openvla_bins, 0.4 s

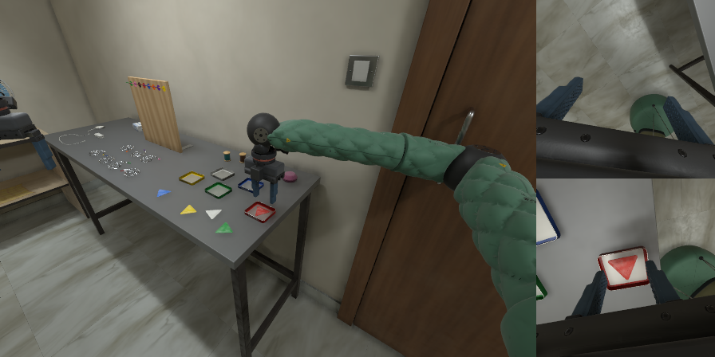R -11 53 686, 0 86 50, 82 29 -49, 53. L -596 -31 537, 0 86 50, 99 -8 15, 110. Camera 451, 0 -86 -50

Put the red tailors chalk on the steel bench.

127 130 129 128 129 130 123 128 128 128 128 128 128 255
